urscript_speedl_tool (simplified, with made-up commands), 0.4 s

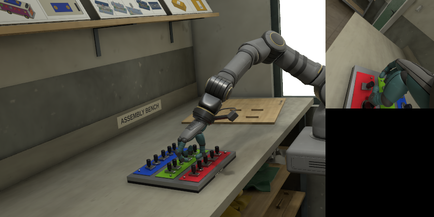R 42 370 1000, -4 100 -3, -89 -5 -45, 13, tips 15 21 90, 14 57 92, 5 36 62. Base. Camera 433, -2 21 98, 99 10 0

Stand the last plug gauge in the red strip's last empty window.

speedl(in_tool([-0.180, -0.121, -0.074, 0.00, 0.00, 0.00]), a=5)
rq_move(212)
set_thumb([0.000, 0.000, 0.000])
set_index([0.000, 0.000, 0.000])
set_middle([0.000, 0.000, 0.000])
set_base([0.000, 0.000, 0.000])
